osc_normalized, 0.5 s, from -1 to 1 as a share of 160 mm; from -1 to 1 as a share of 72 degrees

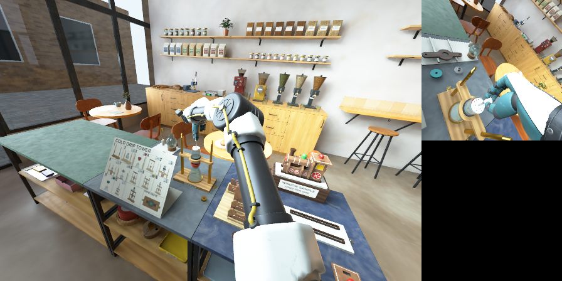R 545 -693 1065, 0 -4 -100, 69 -72 3, 6, tips 15 35 124, 23 55 125, 6 56 125, -10 43 56, -22 42 51. Base. Head -57 23. Camera 85 -84 1416, 46 -77 -43, -84 -54 7

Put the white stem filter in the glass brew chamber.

[-0.002, 0.000, -0.034, 0.000, 0.000, 0.000, 1.00, 0.000, 0.000, 0.000, 0.000, 0.000, 0.000, 0.000, 0.000, 0.000, 0.000, 0.000, 0.000, 0.000, 0.000, 0.000, 0.000, 0.000, 0.000, 0.000, 0.000]
